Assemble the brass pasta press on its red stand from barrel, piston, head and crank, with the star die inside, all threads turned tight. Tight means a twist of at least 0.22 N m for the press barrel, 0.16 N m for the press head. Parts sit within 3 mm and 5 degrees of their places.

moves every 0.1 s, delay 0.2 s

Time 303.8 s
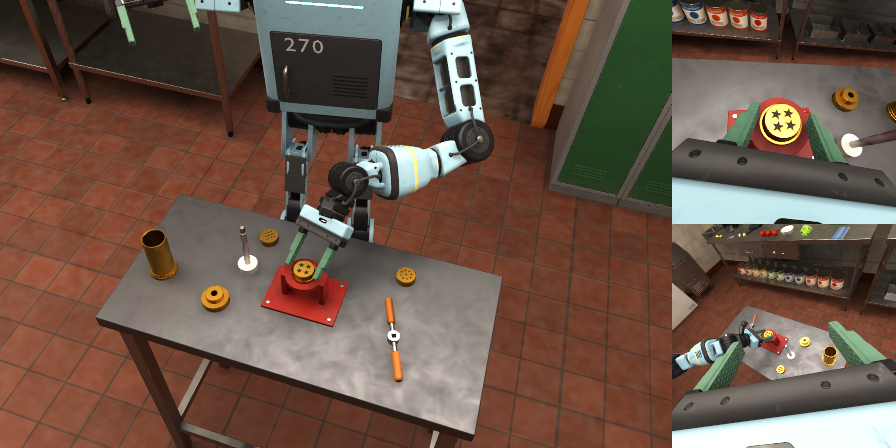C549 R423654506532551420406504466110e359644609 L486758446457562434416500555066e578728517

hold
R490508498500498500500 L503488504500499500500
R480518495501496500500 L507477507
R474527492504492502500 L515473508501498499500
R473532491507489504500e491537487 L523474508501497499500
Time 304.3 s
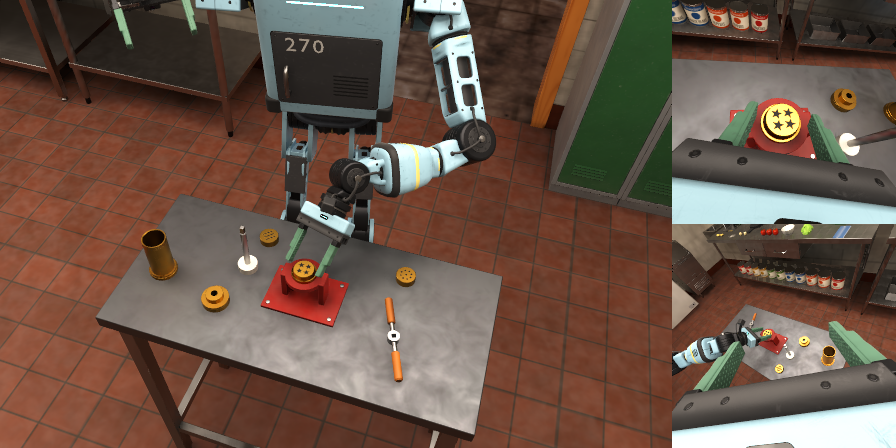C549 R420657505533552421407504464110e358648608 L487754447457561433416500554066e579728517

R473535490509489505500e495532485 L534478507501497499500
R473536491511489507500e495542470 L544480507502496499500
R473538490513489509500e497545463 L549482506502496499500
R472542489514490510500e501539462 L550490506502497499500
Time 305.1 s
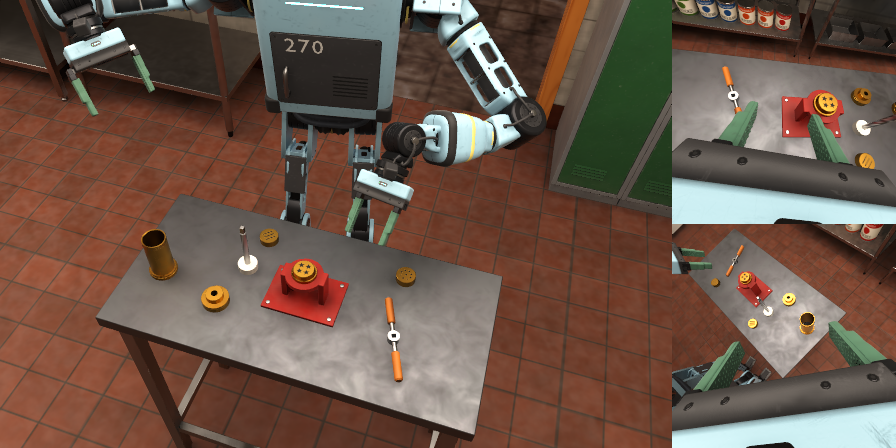C549 R397687495540578453422502437109e353683585 L522738454466565433411500545066e606717523

R493542479511491512500 L546498506501497499500
R499541478511491513500 L540498506
R504539477510491513500 L531498505501499500500
R509538476509491513500 L522498504
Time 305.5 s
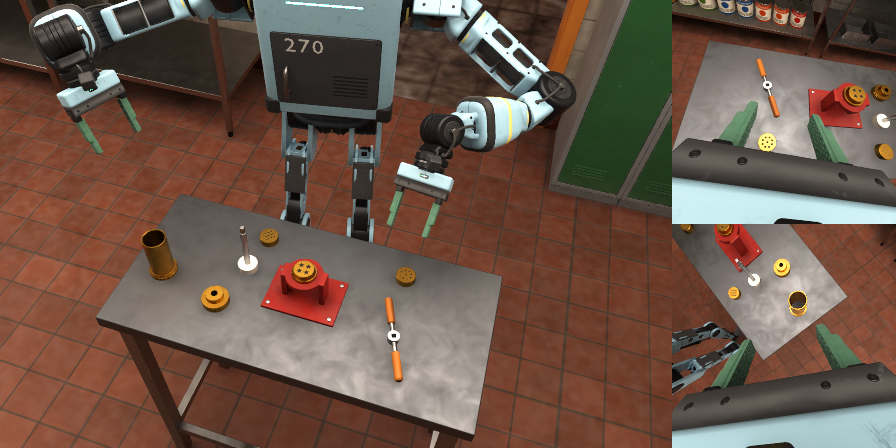C549 R392705487532591473433502426080e358692569 L543736457470567432409501541066e623708534

R512538476509491514500e519501465 L513499502
R513538476508491514500e520499466
R512539476507490513500
R512544477506490511500
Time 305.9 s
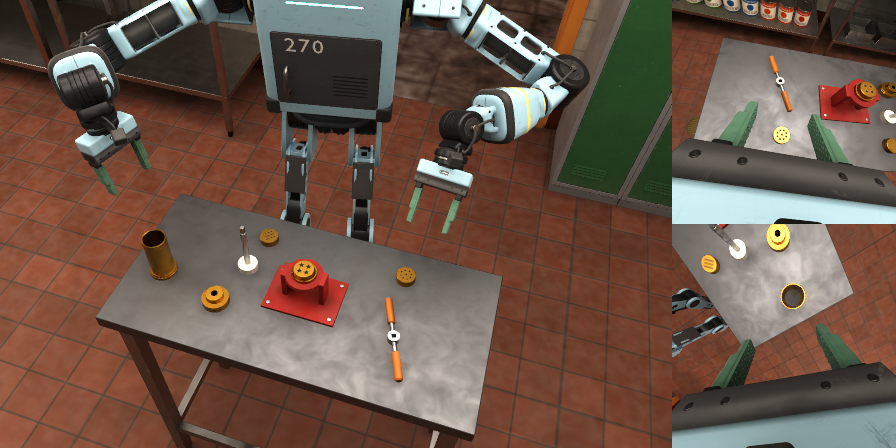C549 R397722476515598490444501417080e367695552 L551735459470567432409500540066e630702541

R511542481503491509500
R508538486501494506500
R504531492501497502500
R502524497
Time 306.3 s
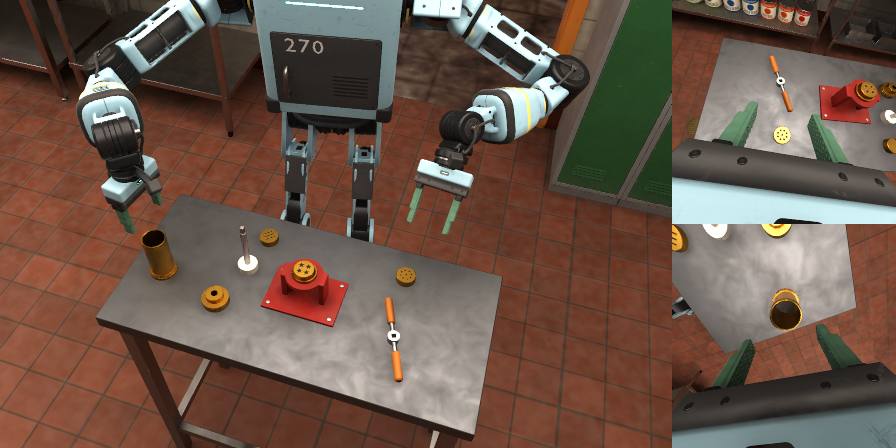C549 R402740467501600499457500410080e377699540 L551735459470567432409500540066e630702541

R501514499
R500505499499500500500
hold
hold
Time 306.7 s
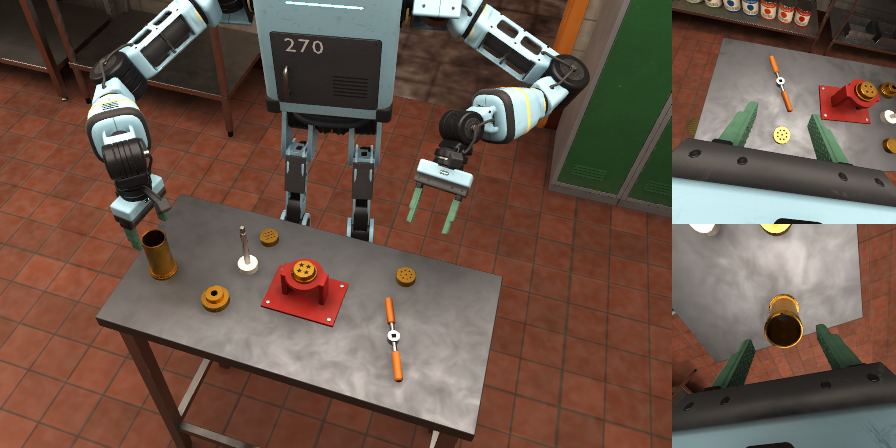C549 R403749465500600500458500409080e380702539 L551735459470567432409500540066e630702541

R500510500
R501521500
R501526501500500501500
R501524500
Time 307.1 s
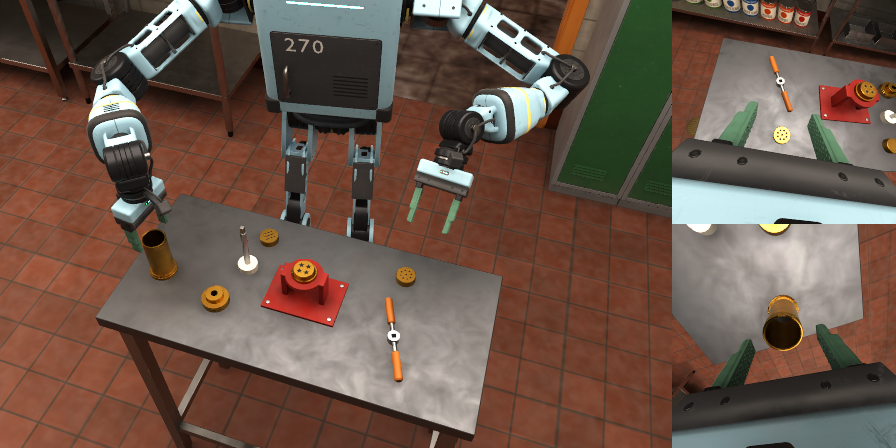C549 R403752465500600499458500409080e380703539 L551735459470567432409500540066e630702541

R501519500
R500513500
hold
R500502500
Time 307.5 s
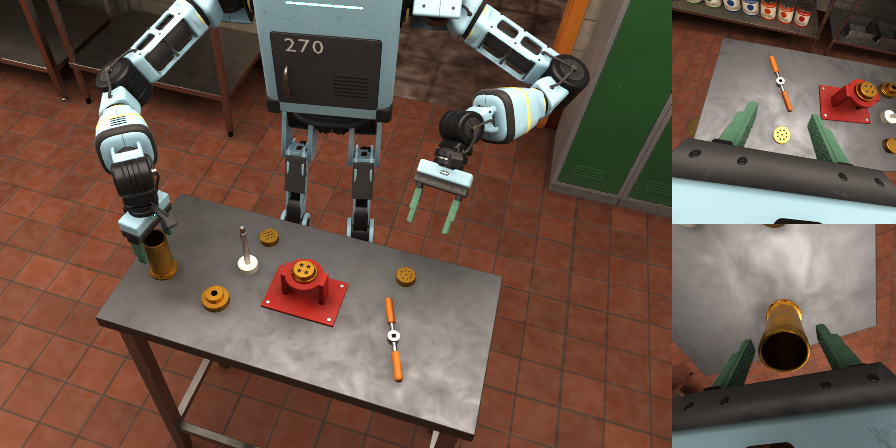C549 R403761465500600499458499409080e382707539 L551735459470567432409500540066e630702541

hold
R500500500500500500460
R500500500500500500460
R500500500500500500460
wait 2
R500500500500500500460
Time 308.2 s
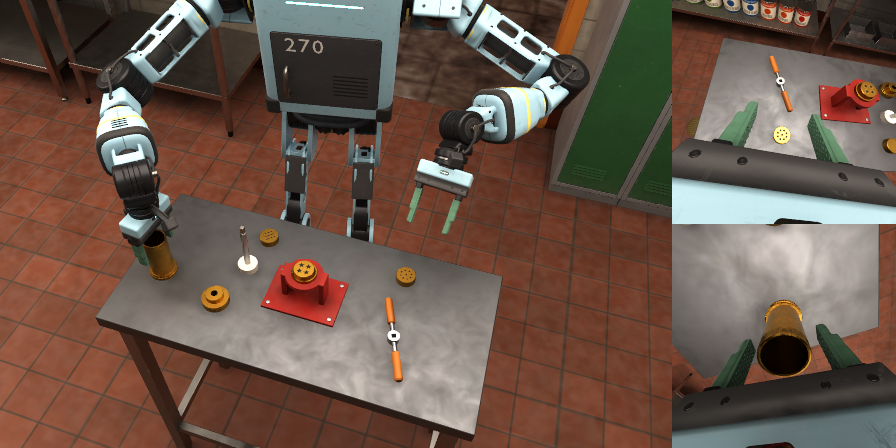C549 R403762465500600499458499409080e382707540 L551735459470567432409500540066e630702541

R500500500500500500460
R500500500500500500490
R500500500500500500490
R500500500500500500490
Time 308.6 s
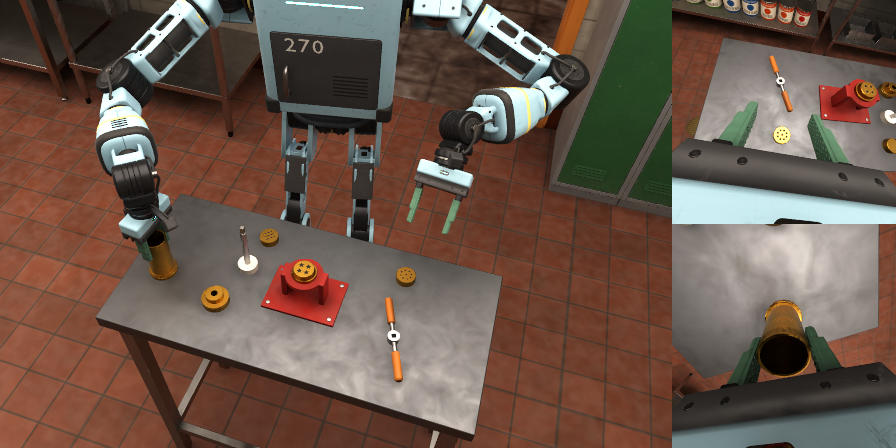C549 R403762465500600499458499409054e382707540 L551735459470567432409500540066e630702541

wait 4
R500488500500497500500
R501476500500493500500
R509469496499489500500
R519469493500486500500
R531472489500484500500
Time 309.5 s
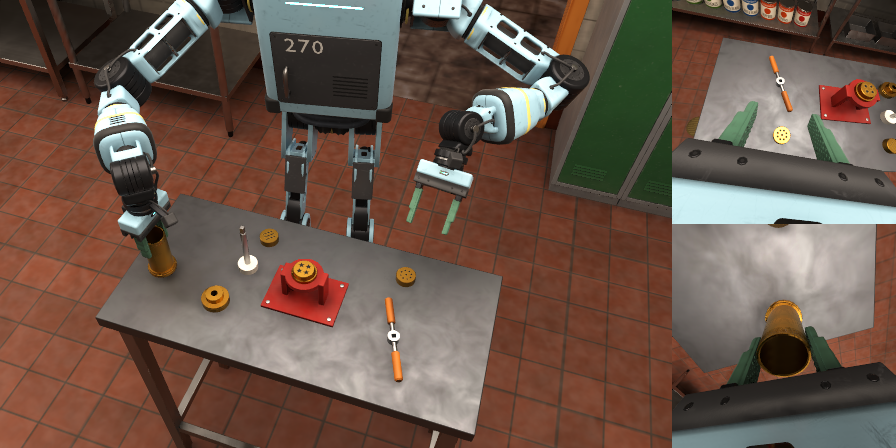C549 R403758465500600500463499407054e381705539 L551735459470567432409500540066e630702541

R539475485500483500500
R544479484500482500500
R546479483500483500500
R547481484499483500500
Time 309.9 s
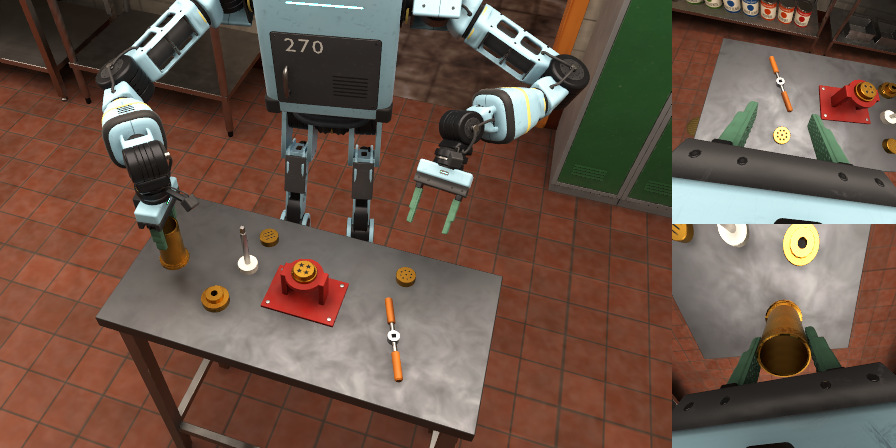C549 R416746461499600499486499401054e387701532 L551735459470567432409500540066e630702541

R547482485499483500500
R547483487500483500500
R548484488500483500500
R549485489499483500500
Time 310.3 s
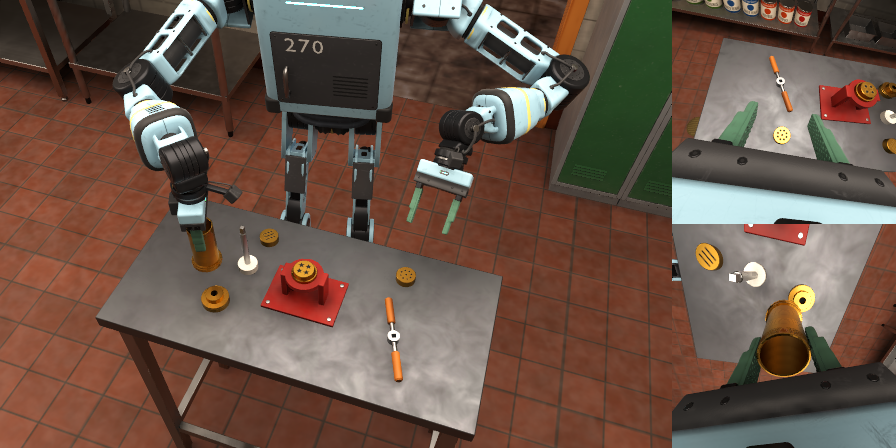C549 R436738454499600499513499401054e400696522 L551735459470567432409500540066e630702541

R550486491499483500500e541490486
R551487494500483500500e542491488
R551489496500483500500e542489490
R548493497499483500500e540489493
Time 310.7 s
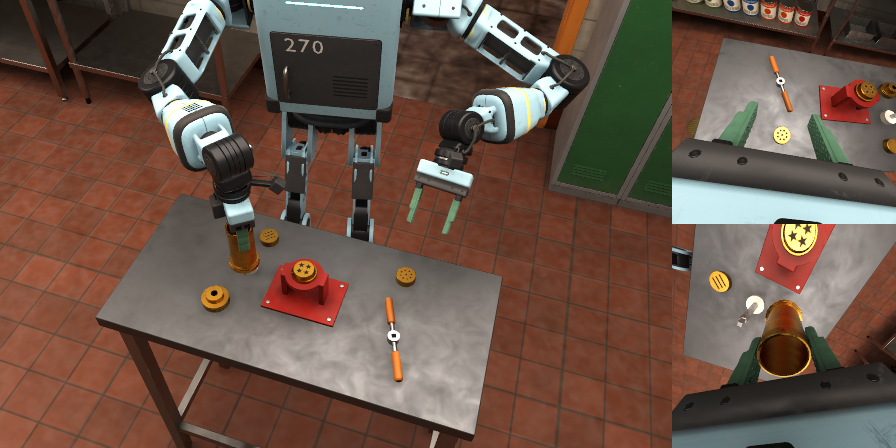C549 R458732450500600499538499408054e417690514 L551735459470567432409500540066e630702541

R544495497499484500500e539489496
R535504499500488500500
R526510499500493500500
R514509499
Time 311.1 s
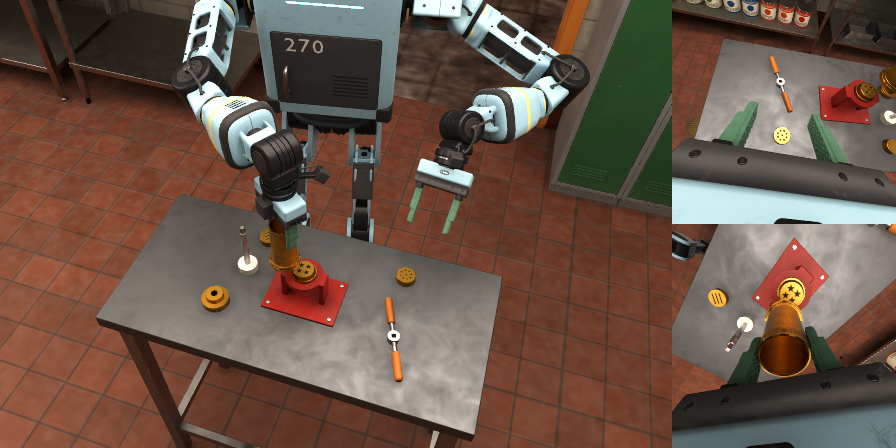C549 R479729448500600498561499421054e436686512 L551735459470567432409500540066e630702541

R505507500499499500500
R500505500
hold
hold
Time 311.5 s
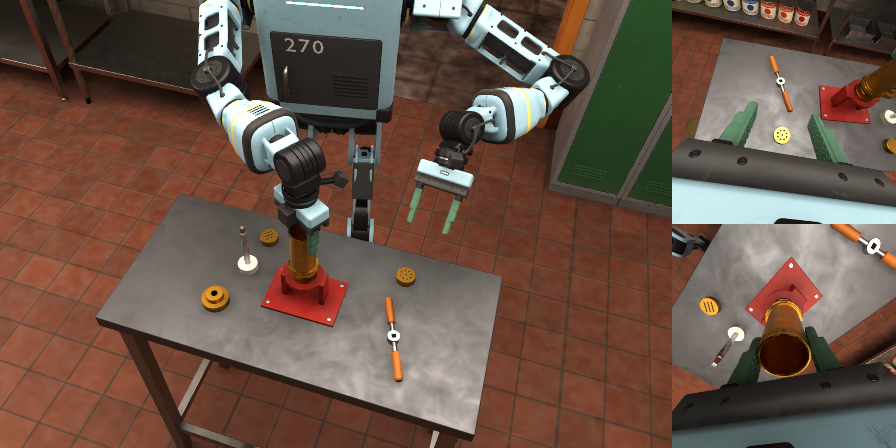C549 R487734448500600498566499425054e443687512 L551735459470567432409500540066e630702541

hold
R501499501501500500500
R501501501
R501502501
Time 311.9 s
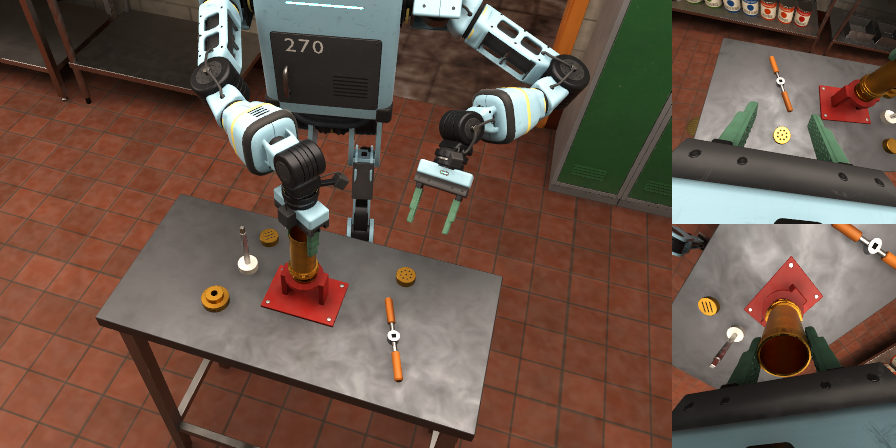C549 R487735448500600498566499425054e443687512 L551735459470567432409500540066e630702541

R500503501
R500503500
R500503500
R500503500
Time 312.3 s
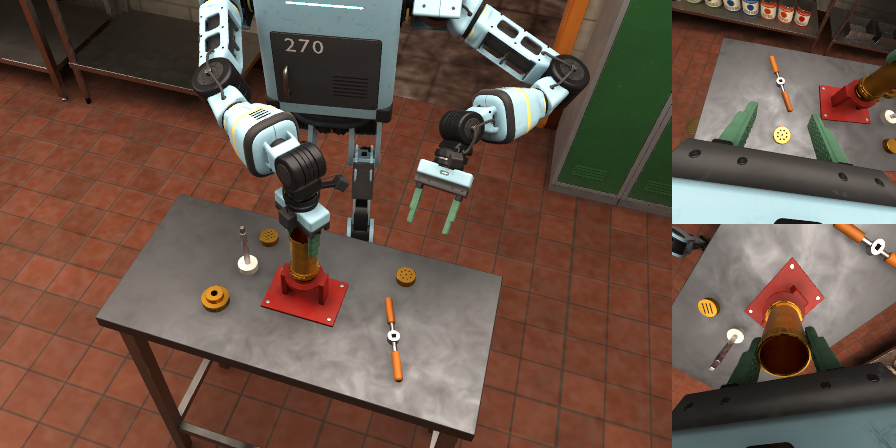C549 R487737448500600499566499425054e443687512 L551735459470567432409500540066e630702541

R500503500
R500502501
R500502501
R500502500
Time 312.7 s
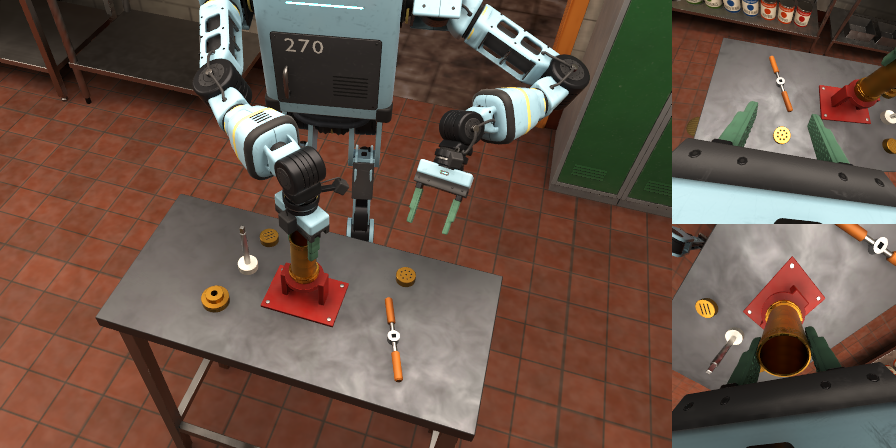C549 R487739448500600499566499425054e444688512 L551735459470567432409500540066e630702541

hold
R500499500500500500500
hold
hold
R500499500500511500500
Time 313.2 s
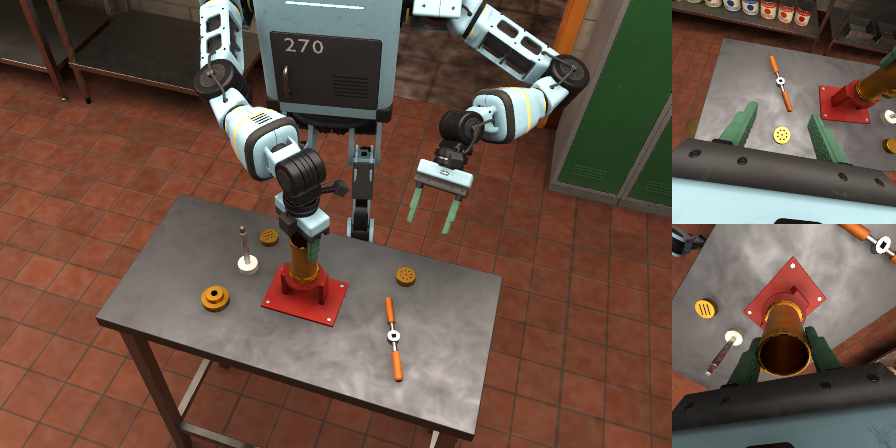C549 R487739448500600499566500425054e444689512 L551735459470567432409500540066e630702541

R500499500500524500500
R500499500499536500500
R500499500499546500500
R501499500499550500500
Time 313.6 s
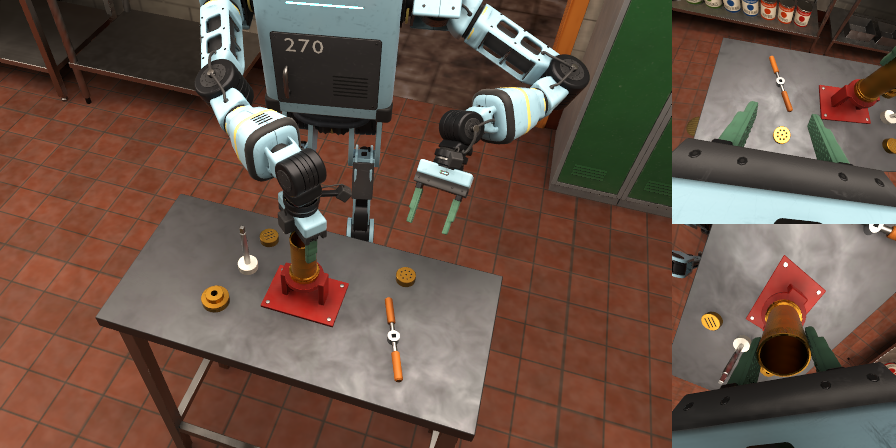C549 R487739448499600499546500411054e444689512 L551735459470567432409500540066e630702541

R501499500499551500500
R501499500499551500500
R501499500498551500500
R501499500498551500500e500508502
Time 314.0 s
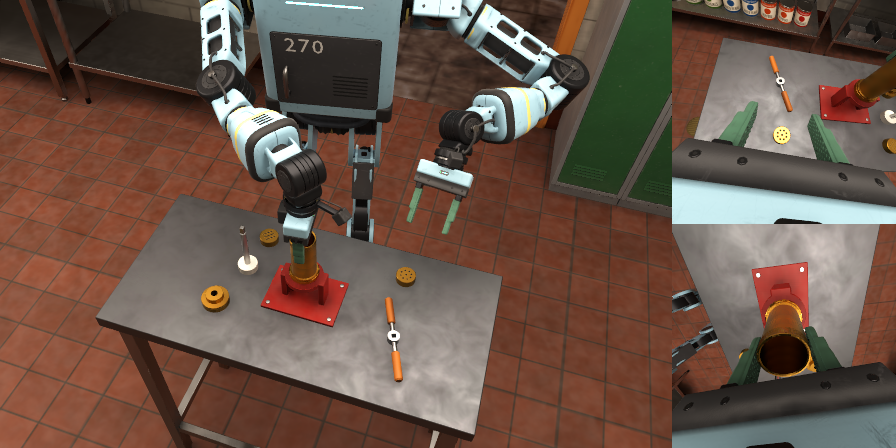C549 R487740448499600500471500404054e445689512 L551735459470567432409500540066e630702541

R501499500498551500500
R501499500498552500500
R501500500498552501500
R500500500499551501500
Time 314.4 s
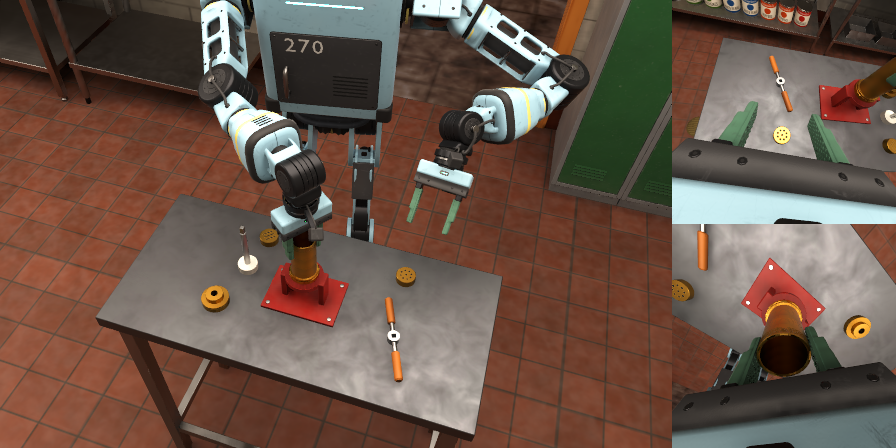C549 R487740448500600500412500453054e446691513 L551735459470567432409500540066e630702541

R500500500499551501500
R500500500499551501500
R500500500499551501500
R500500501499551501500
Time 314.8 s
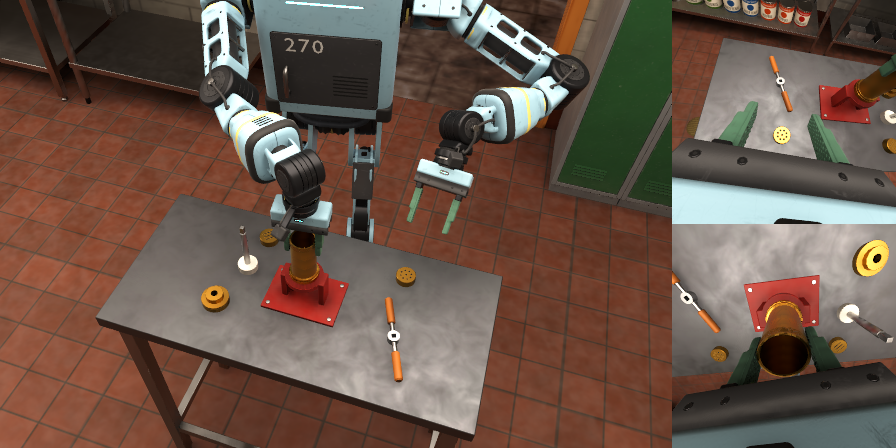C549 R487740448500600500404500529054e446693513 L551735459470567432409500540066e630702541

R500500501500551500500
R500500501500552500500
R501500501499552500500
R500500501499551500500e499499500
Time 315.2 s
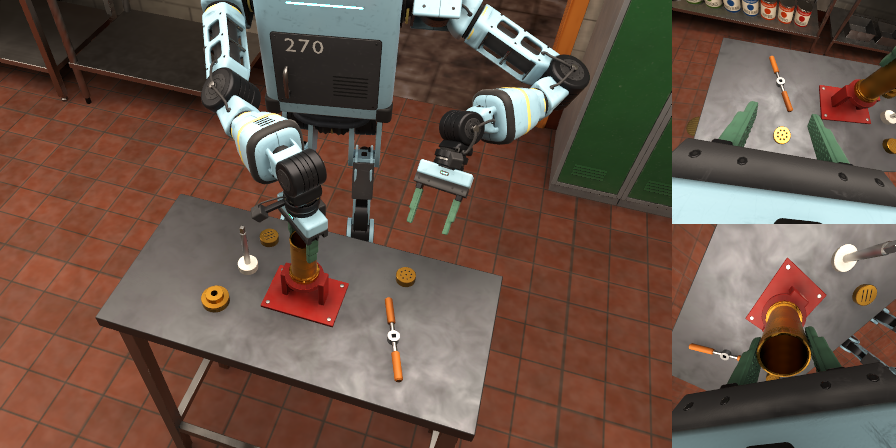C549 R487740448499600499452500588054e447694514 L551736459470567432409500540066e630702541

R500500501499549500500
R500500501499541500500
R501500501499529500500
R501500501499515500500
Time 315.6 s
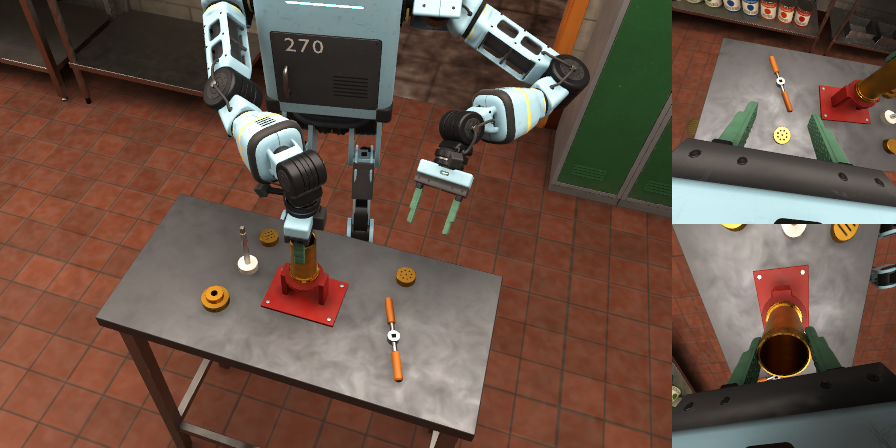C549 R487740448499600500526500597054e448693514 L551736459470567432409500540066e630702541

R500500501499505500500
hold
hold
R500498501500500500500
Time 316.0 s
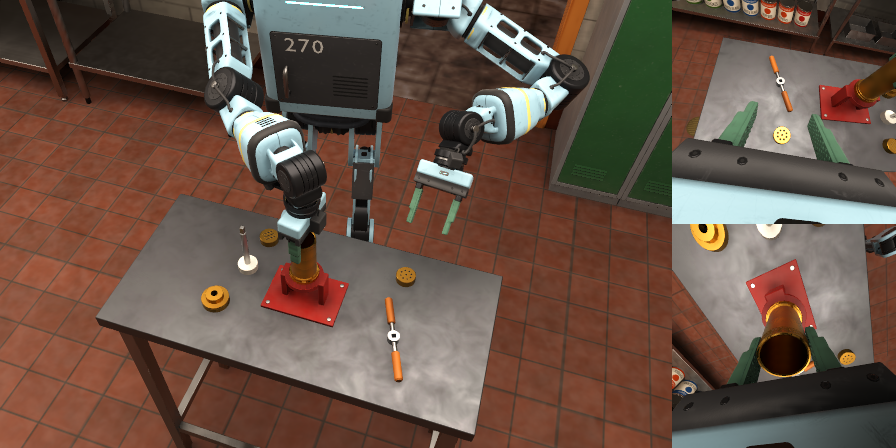C549 R487740448499600500545500589054e449694514 L551736459470567432409500540066e630702541

hold
hold
hold
R500498501500500500500
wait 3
R500500501499499500511
R500501501499498500500
R500501500500492500500
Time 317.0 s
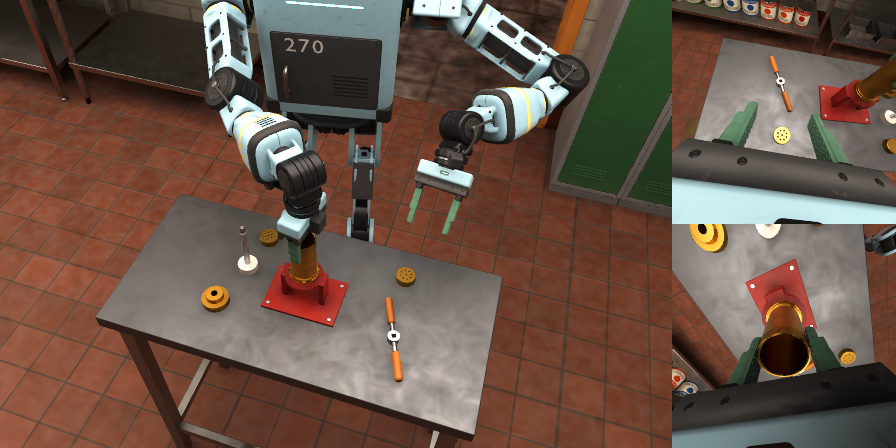C549 R487740448499600500546500589054e449694514 L551735459470567432409500540066e630702541

R500501499500484499500
R500500499500469499500
R499500499500456500500
R500499499500450500500
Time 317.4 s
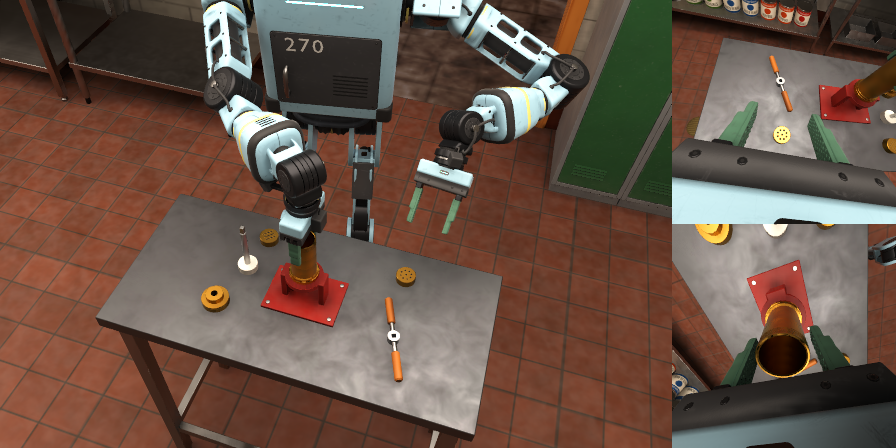C549 R487740448500600500534500594065e448694514 L551735459470567432409500540066e630702541

R500500500501449500500
R500500500500449500500
R500500500500449500500
R499500500500449500500
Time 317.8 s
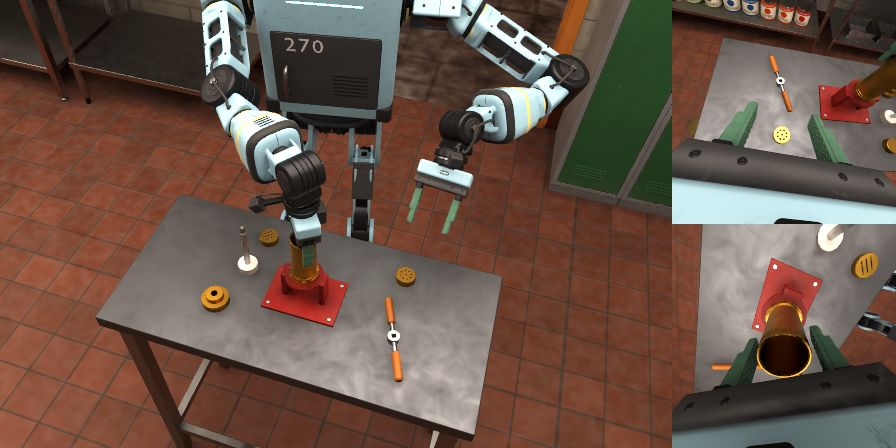C549 R487740448500600500463500593065e447692513 L551735459470567432409500540066e630702541

R500499500500449500500
R500499500500449500500
R500499499500449500500
R500500499500449500500
